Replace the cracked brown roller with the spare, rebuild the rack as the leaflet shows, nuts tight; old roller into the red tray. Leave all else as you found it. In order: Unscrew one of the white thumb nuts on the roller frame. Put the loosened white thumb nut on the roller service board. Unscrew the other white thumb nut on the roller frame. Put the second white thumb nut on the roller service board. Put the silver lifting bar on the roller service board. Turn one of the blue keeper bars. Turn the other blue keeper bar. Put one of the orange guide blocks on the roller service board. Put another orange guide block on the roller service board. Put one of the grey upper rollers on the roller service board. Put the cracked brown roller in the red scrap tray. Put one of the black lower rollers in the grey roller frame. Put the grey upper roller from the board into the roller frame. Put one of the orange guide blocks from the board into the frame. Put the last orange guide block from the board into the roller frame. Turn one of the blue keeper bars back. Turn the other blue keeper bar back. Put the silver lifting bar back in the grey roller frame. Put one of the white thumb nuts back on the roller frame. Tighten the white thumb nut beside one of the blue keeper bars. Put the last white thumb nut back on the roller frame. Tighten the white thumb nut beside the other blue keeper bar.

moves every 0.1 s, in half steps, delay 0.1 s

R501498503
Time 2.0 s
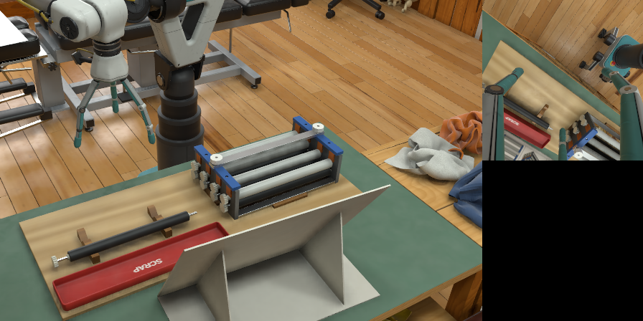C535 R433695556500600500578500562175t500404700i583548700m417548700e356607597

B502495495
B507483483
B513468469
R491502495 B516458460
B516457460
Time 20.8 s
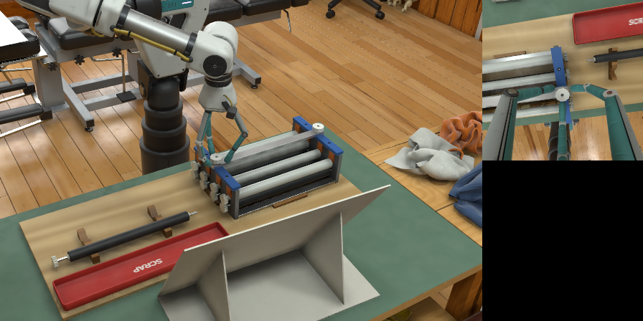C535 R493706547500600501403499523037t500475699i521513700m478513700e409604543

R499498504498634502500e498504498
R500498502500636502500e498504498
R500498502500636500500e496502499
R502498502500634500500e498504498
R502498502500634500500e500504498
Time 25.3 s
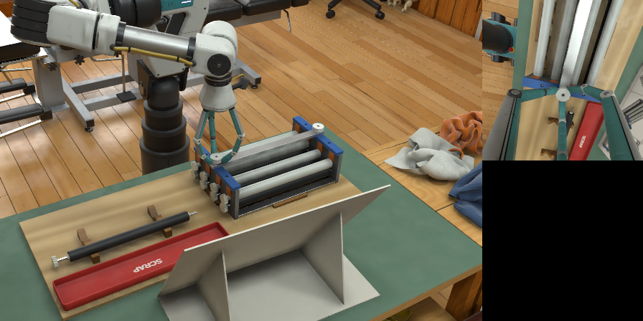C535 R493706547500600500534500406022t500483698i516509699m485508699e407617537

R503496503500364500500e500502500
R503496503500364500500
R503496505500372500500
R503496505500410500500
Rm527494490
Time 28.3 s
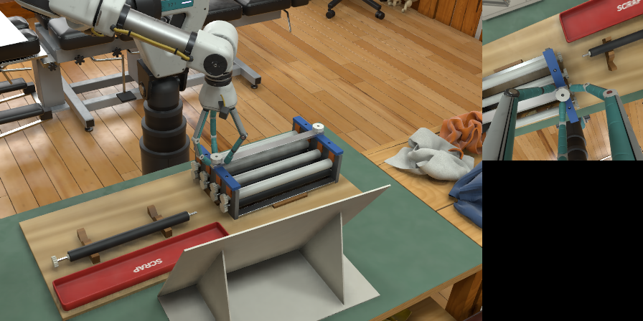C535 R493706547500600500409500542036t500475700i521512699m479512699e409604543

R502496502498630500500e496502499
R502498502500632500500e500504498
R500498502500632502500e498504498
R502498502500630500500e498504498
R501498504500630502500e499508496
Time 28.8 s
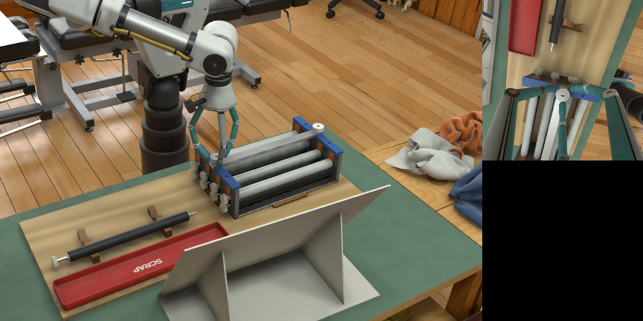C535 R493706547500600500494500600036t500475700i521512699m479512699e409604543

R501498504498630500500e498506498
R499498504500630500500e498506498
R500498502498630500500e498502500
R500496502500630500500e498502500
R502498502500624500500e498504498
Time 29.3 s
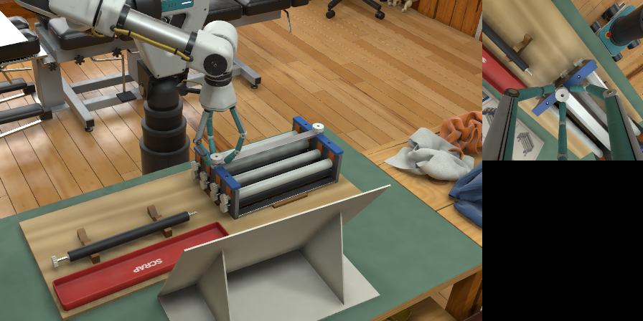C535 R493706547500600500579500561036t500475700i521512699m479512699e409604543

R502498502500588500500
R502498502500546500500
hold
hold
hold
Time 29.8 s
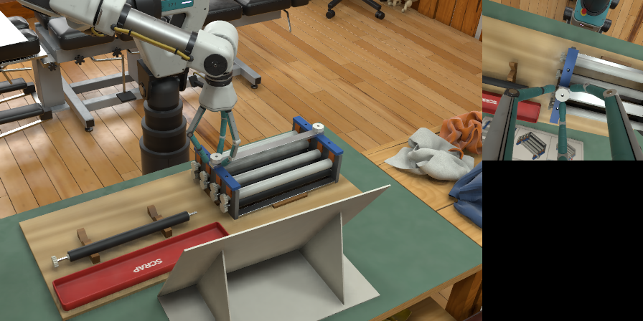C535 R494706547500600500596500527036t500475700i521512699m479512699e410604543

R499496504500496500500t500504500i498499500m502499500
R500496502500486500500t500506500i496498500m504498500
R500496502500450500500t500506500m504498500e490520490
R500498502500412500500t500506500i496498500m504498500
R500498502500384500500t500501499i496498500m504498500e487536483
R502498502500372500500i496498500m501500500
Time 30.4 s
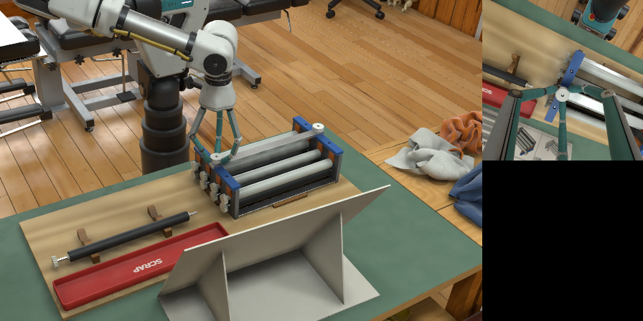C535 R493706546500600500582500557026t500481700i517510699m482510700e408607541

R501498504500370500500t500506498i495496498m506498498e493536484
R501498504498370500500t500514496i487491494m516494494
R501498504498370500500t500516495i484488493m519492493e491534486
R501498504500368500500t500516495i483488493m520493493
R499498504500368500500t500517495i481486492m522492492e494532489
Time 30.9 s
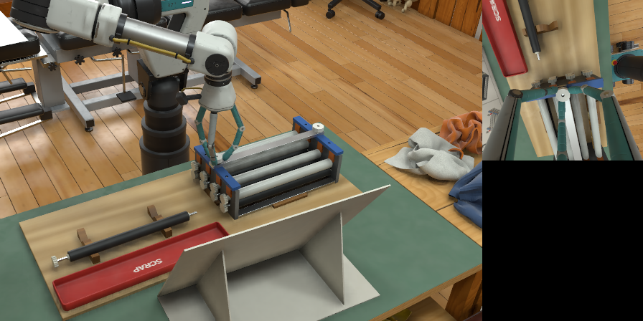C535 R494706546500600500500500600023t500483699i515510699m483507699e407613539

R499496504500370500500t500519494i478485491m524491491
R499496504500370500500t500520493i477484489m525490490e490528490
R499498504500370502500
R499498504500370502500i477484490
R497496503500370500500e498504500
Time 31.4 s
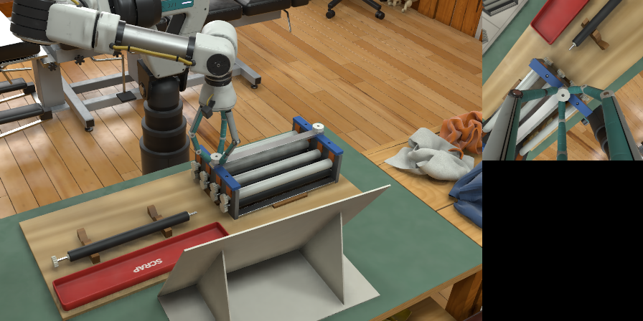C535 R494706546500600500417500556022t500484699i515510699m484508699e407617537

R497496503500370500500
R498498502500368500500t500519494i478483490m526491491
R498498502500368500500e498504500
R498496502500370500500
R498496502500370500500
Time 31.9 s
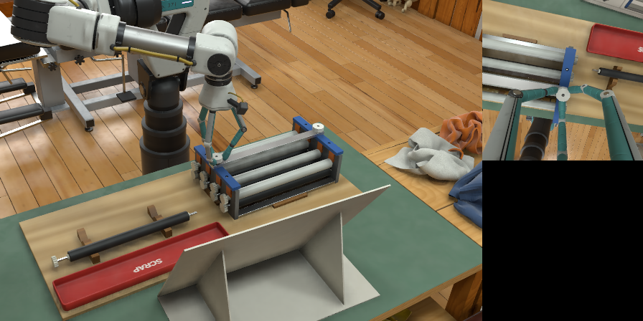C535 R494706547500600500404500471022t500483699i516509699m484508699e406618537

R500498500500370500500
R500498500500370500500e500496502
R500498500500370500500
R500496500498370500500e498504500
R502498500498370500500e497508497
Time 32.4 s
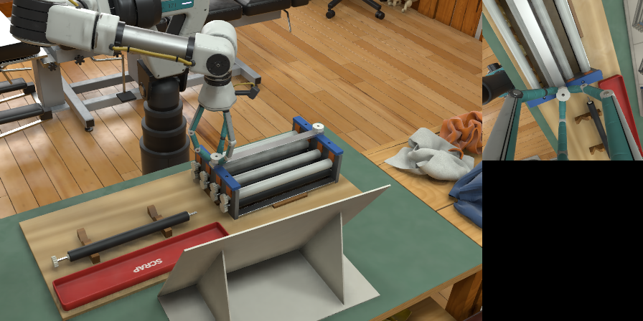C535 R493705547500600500480500402022t500483699i516509699m485508699e406617537

R502498500500370500500e500500500
R502498500500370500500
R502498502500368502500e501510496
R502498502500368500500
R502498502500370500500e494528490
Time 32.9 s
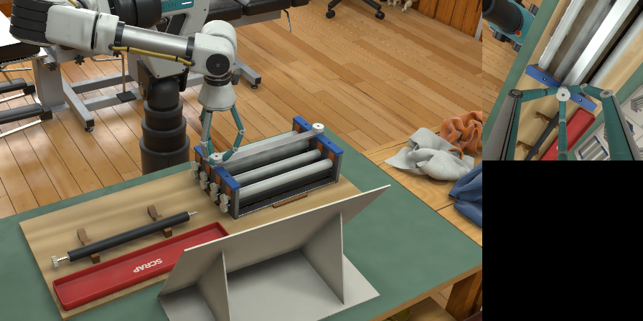C535 R493705547500600500562500422022t500483699i516509699m485508699e406618537

R502498502500378500500t500517495i478486491m522492492
R502498502500414500500t500518494i476485489m525491490
R503498505500454500500
Rt500512497i483488493m517494494
Rt500513496i481488492m518494493
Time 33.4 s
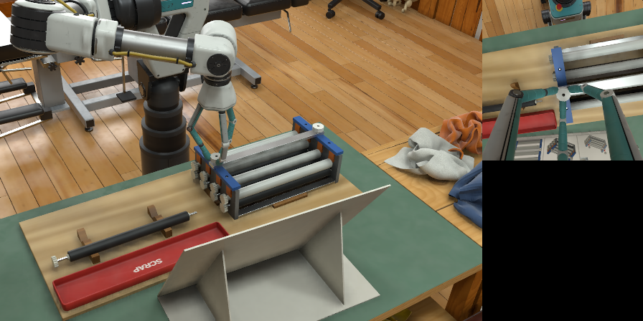C535 R493705546500600500599500488022t500484699i517509699m485509699e406621536

Rt500515495i478486490m521492492
Rt500513496i482489493m517494494
R501498504500504500500t500504499i494496498m506498498
R501498504500514500500t500499500i501500500m499500500
R503498505498552500500t500499500i501501500m499501500e496500499
R503498505498592500500t500498500i502501500m499501500
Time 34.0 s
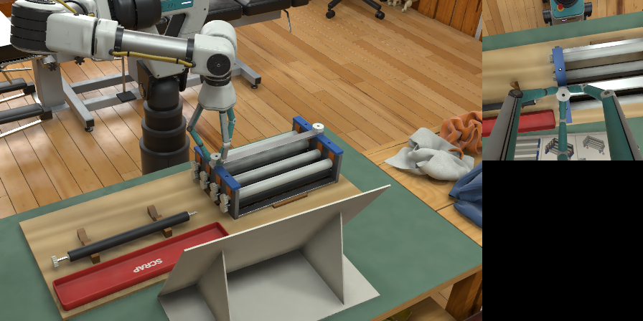C535 R493705546500600500599500484025t500482699i518510699m483510699e406621536

R501498504500620500500t500498500i502501500m498501500
R502498502500630500500t500495500i504502500m496502500e501482506
R500498500500634500500t500495500i502502500
R500498502500634500500e499486506
R500496502500634500500
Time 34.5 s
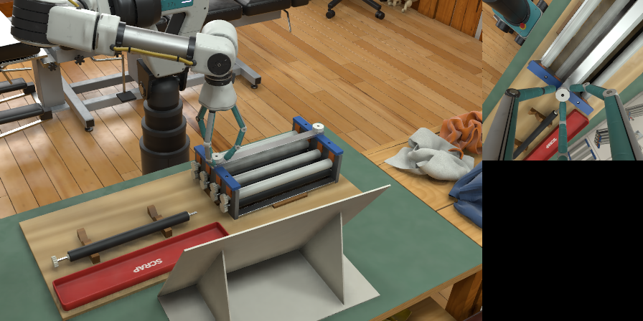C535 R493706546500600500549500413036t500476700i521512699m479512699e407616537

R501496504500634500500m499500500e497486505
R502496502498634500500
R501498504498634500500
R500498502498634500500e500476510
R500498502500634500500
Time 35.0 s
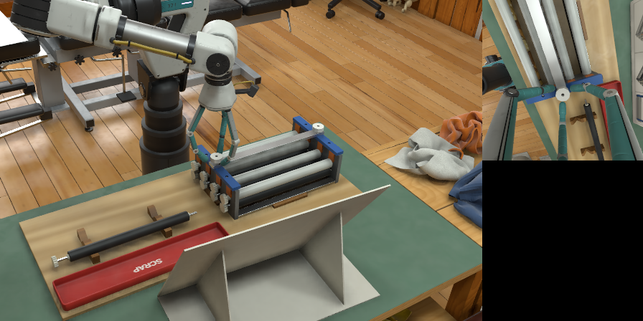C535 R493705547500600500453500412037t500475700i521512699m478512699e408611540

R500498502500634500500
R502498502500634500500e504476511
R501496504498634500500
R501498504498636500500e502482509
R500498502498636500500e499488506
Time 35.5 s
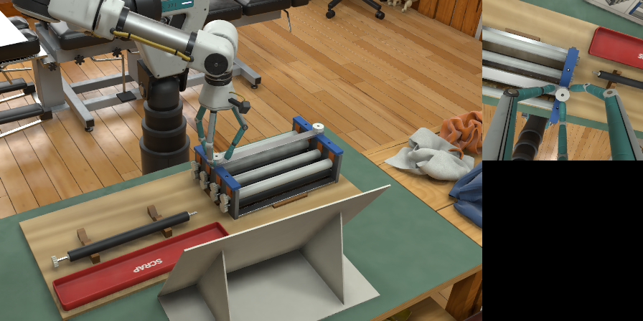C535 R493705547500600500402500482037t500475700i521512699m478512699e409606542

R502498502500634500500e498496502
R500498502500634500500e498500500
R502498502500634500500e498500500
R501498504500634500500e498504498
R502498502500634500500e495506497
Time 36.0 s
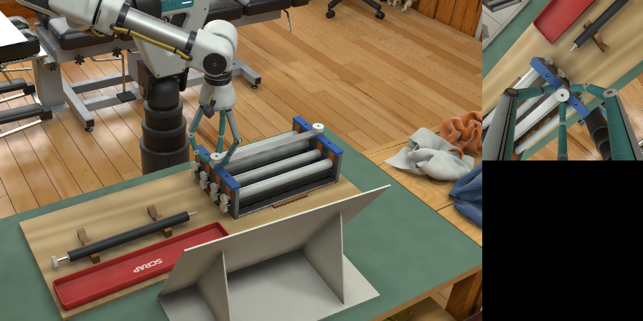C535 R493705547500600500441500580037t500475700i521512699m478512699e409603543

R502498502498634500500e497506497
R500498502498634500500e496502499
R501498504500634500500e498500500
R501496504500634500500e498504498
R502498502500634500500e499508496
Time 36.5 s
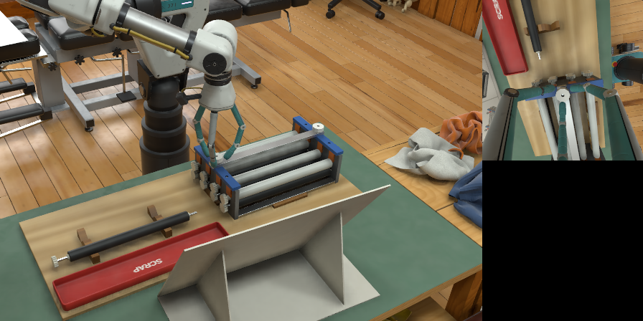C535 R493705547500600500536500593037t500475700i521512699m478512699e409603543

R500498502500626500500e497506497
R500498502500590500500
R499498504500548500500
R502498502
R502498502
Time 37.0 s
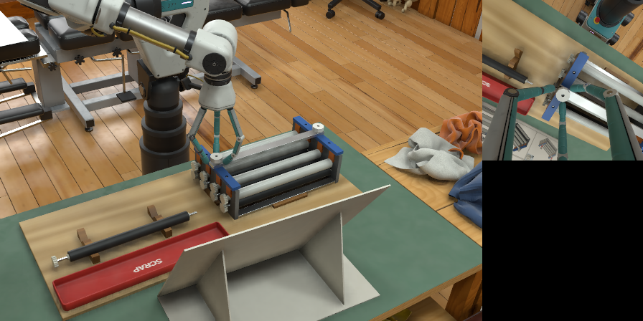C535 R493705547500600500588500548037t500475700i521512699m478512699e409603543

hold
R501498504500498500500t500503500i498499500m502499500
R502498502500496500500t500505500i496498500m504498500
R502498502500486500500t500505500
R502498502500450500500t500505500i496498500m504498500e492522488
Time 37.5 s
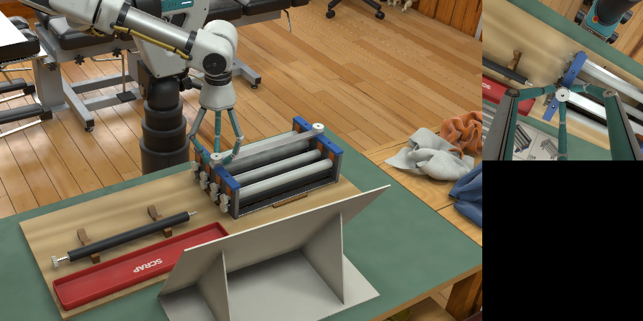C535 R493705546500600500587500549030t500479700i519511699m481511699e409603543

R502498502500410500500t500505500i496498500m504498500
R502498502500382500500t500501500i496497500m501500500e488538481
R500498502500372500500t500504499i497497499m504498499
R502498502500370500500t500510496i489491495m513493495e491536484
R500498500500368500500t500516494i484488493m518490493
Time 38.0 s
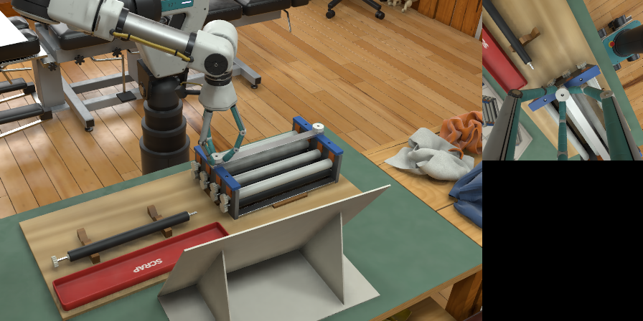C535 R493705547500600500543500590026t500481700i515511700m483510700e408608541

R502496502498368500500t500514495e493534486
R502496502498368500500m516490494
R502496502498370500500i486487494e492530488
R502496502500368500500
R502496502500368500500e492532488
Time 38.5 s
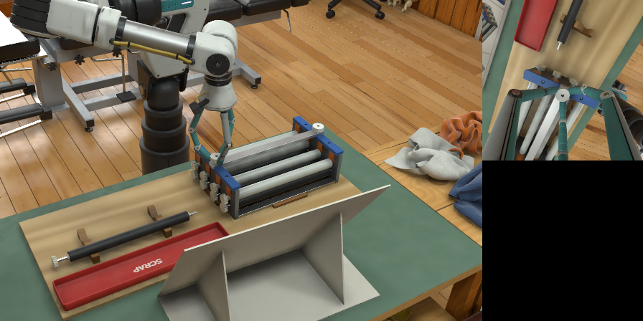C535 R493705546500600500440500580023t500483699i514511699m484510699e407615538

R502496502500368500500
R502496502500370500500
R500496502500370500500i486486493e496498501
R502496502500368500500
R502496502500368500500e493510496
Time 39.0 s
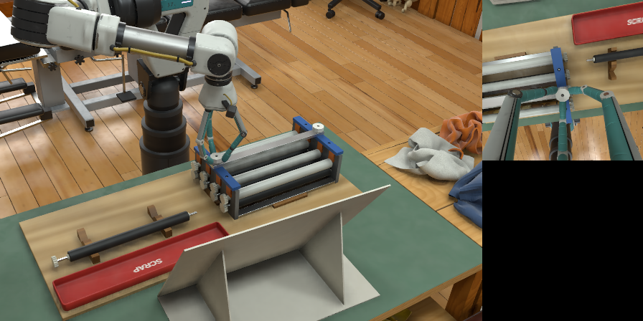C535 R493705546500600500400500505023t500483699i514511699m484510699e407618537

R502496502500368500500e497510497
R500496502500368500500
R502496502500368500500i487486494
R501496504500368500500t500515496m517490494
R502496502500368500500t500514496m516491494e498496502
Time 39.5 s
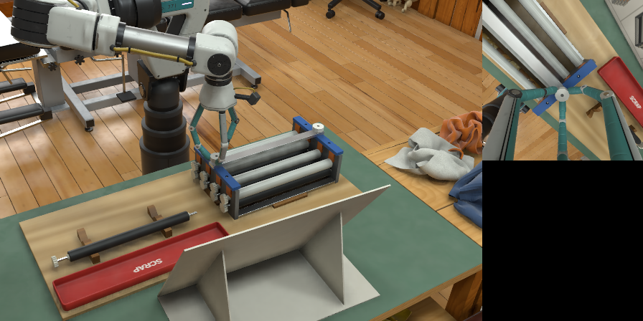C535 R494705546500600500449500414023t500482699i515509699m485509699e407618537

R500496502500368500500t500515496i485486494m516489494
R501496504500368500500t500517494i483486492m518488492
R501496504500370500500t500520494i480485491m519487492e496504499
R500498502500370500500t500521493i478484490m520486491e498498502
R502494502500368500500t500520493
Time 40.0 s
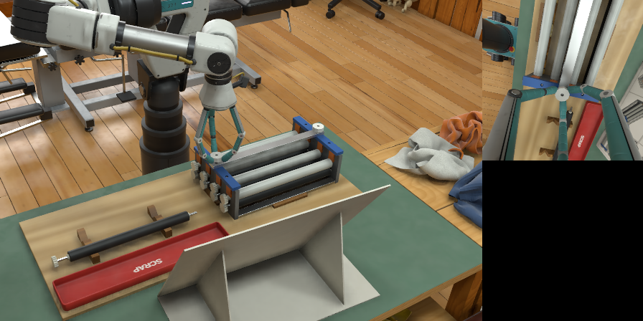C535 R494705546500600500544500410022t500482699i515509699m486509699e406617537

R499494504500368500500e493512496
R499496504500376502500
R500498502500412502500
Rm519484491
R501496504500486500500
